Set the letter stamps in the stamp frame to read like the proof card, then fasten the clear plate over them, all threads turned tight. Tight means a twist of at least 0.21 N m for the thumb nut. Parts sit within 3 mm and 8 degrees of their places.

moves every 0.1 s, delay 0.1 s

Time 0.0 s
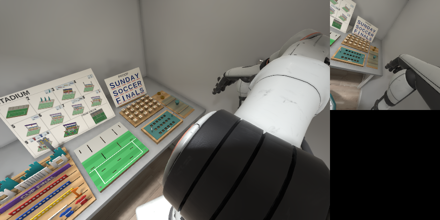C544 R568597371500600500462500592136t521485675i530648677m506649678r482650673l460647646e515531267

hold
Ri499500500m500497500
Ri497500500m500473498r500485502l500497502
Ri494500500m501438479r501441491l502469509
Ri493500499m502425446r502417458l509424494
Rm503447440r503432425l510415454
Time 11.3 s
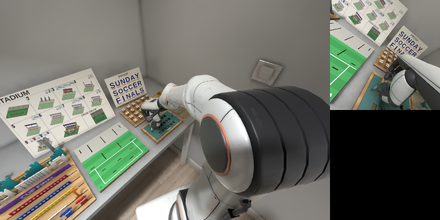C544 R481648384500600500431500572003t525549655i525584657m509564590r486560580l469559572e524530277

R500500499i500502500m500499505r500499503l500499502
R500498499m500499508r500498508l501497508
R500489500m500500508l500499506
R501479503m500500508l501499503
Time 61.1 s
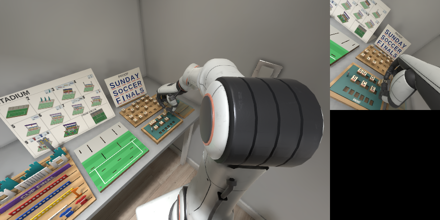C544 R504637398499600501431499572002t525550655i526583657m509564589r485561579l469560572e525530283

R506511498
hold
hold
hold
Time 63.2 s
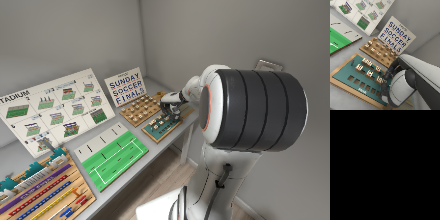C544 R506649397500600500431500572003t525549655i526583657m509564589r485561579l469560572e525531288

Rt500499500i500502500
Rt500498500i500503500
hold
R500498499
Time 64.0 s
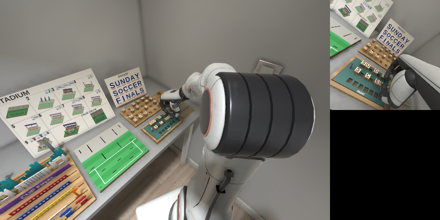C544 R504642399500600500430500572006t525547655i526585657m509563593r486559582l469558574e525530287

R466490536m500500509r501499505l501497506
R464495538m500499507r500499503l501499507
R463497539501499501500m500498505r499500503l501499506
R462498540501499501500m500500503r499500503l501500503
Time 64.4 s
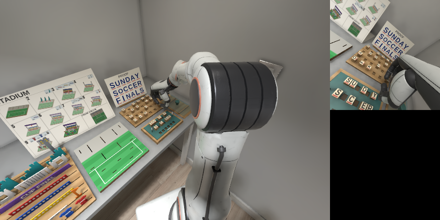C544 R491639413501600499430502571005t525547655i525586657m509562602r486557588l469555582e524532297

R462500539m500501503r500500503l501500502
R463501539501499501500r500500503
R464502539502499501500r500500503
R466505537r500500503
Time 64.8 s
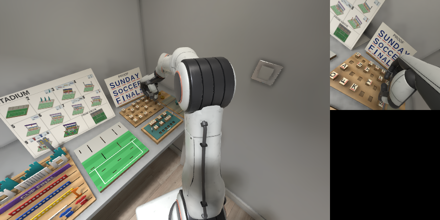C544 R474639430501600498429502570005t525547655i525586657m509562605r486558592l470555585e519538314

R473508527
R484510516502499501500
R493506507
hold
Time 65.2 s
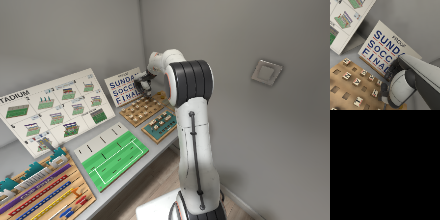C544 R464643440501600499428502569005t525547655i525586657m509562605r486557594l470555585e514545325

R501499500
hold
R500500499
R499505497500501501500
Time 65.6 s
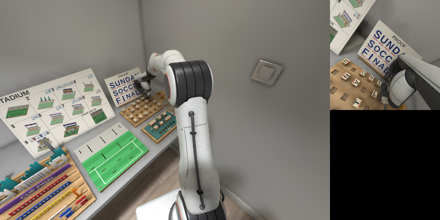C544 R464643441501600500428500569005t525547655i525586657m509562605r486557594l470555585e514546326

R497510495
R498513495
R499513497
R500509499
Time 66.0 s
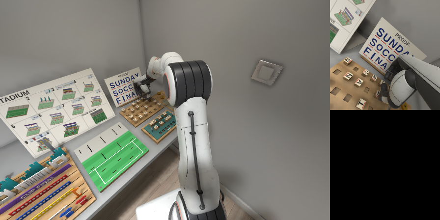C544 R463648439500600500429500570005t525547655i525586657m509562605r486557594l470555585e513546326

R500505499
hold
hold
Rt500503500i501497500
Rt500505500i501495500
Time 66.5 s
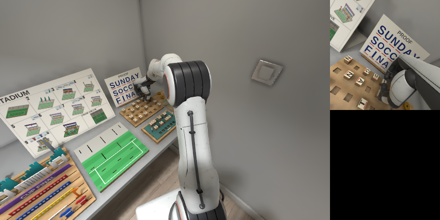C544 R463650439500600500429500570005t525547655i525586657m509562605r486557594l470555585e513546327

Ri501495500
Rt500500499i500498500
Rt500502498i500498498m500500499r500500499l500501499
Rt500504497i500496497m500500496r500500496l500501497
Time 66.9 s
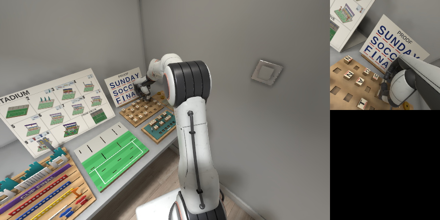C544 R463650439500600500429500570002t524549655i526583657m509562605r486557594l470555585e513546327

R500499499t501506497i501494497m500499495l501500496
R500498499m500500495r500500496l501501496
R500495499m500500495r500500496l501501496
R501488499t501507497m500500496r500500496l501501496
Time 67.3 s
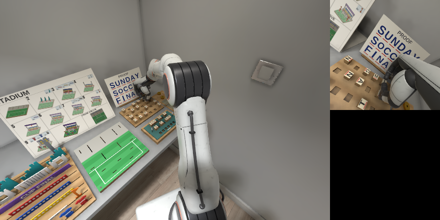C544 R463650439500600500429500570002t525549655i526583657m509562600r486557589l470556580e513546326

R502480497m500500496r500501496l500501497
R506471489m500500496r499501496l500501497
R512468478m500500496r499501496l500501497
R518473467500501500500m500500496r499501496l500501497
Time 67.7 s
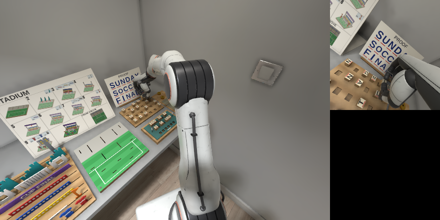C544 R465641436500600500429500570002t525549655i526583657m509562594r486558584l470558576e515541319

R521482460
R523490457m500501497r500502498l500501498
R523495457
R524498456
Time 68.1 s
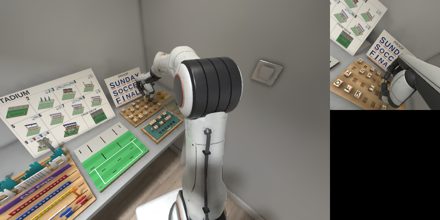C544 R473634419499600501429499571002t525549655i526583657m509563590r486560580l469559573e520533301

R524499455498501500500
R523500455
R524501456
R524502456
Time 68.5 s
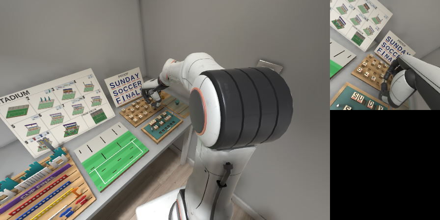C544 R483633401499600501430498572002t525549655i526583657m509563589r486560580l469559572e524530282

R523504456498500499500
R522507457498501499500
R521510461
R515514473
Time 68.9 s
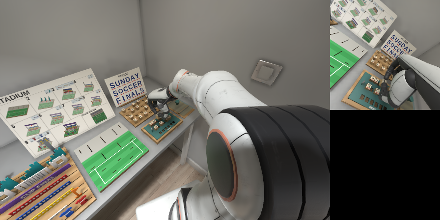C544 R492635384499600501431498572002t525549655i526583657m509563589r486560580l469559572e525530268

R508515485
R504510495
hold
hold
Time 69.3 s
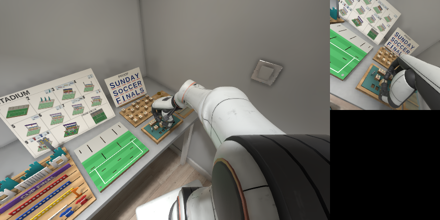C544 R496640377499600500431499572002t525549655i526583657m509563589r486560580l469559572e524531263

R500500499
hold
R503503497
R505507495
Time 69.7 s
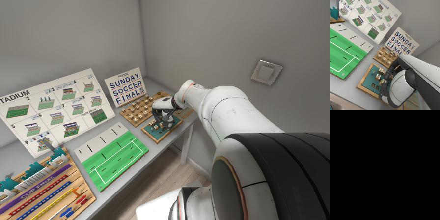C544 R496640376500600500431500572002t525549655i526583657m509563589r486560580l469559572e524531263

R504510496
R502510498
R501508499
R500506500
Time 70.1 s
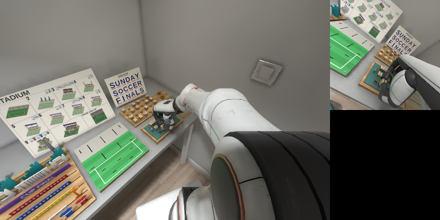C544 R498645375500600500431500572002t525549655i526583657m509563589r486560580l469559572e524531264

R500505500
R500504500
hold
hold
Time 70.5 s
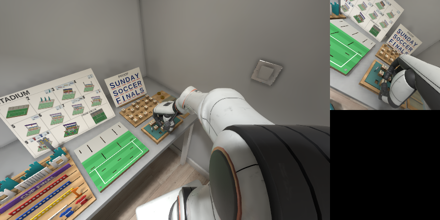C544 R498647375500600500431500572002t525549655i526583657m509563589r486560580l469559572e524531265

hold
R501503500
R501506500
R500505500
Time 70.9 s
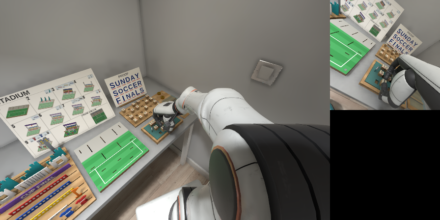C544 R498647375500600500431500572002t525549655i526583657m509563589r486560580l469559572e524531266

R500503500t501505498i501495498m500501500r500501499
Rt500502499i500498499
Rt500499500i500501500m500499500r500499500
Rt500498500i500502500m500499500r500499500
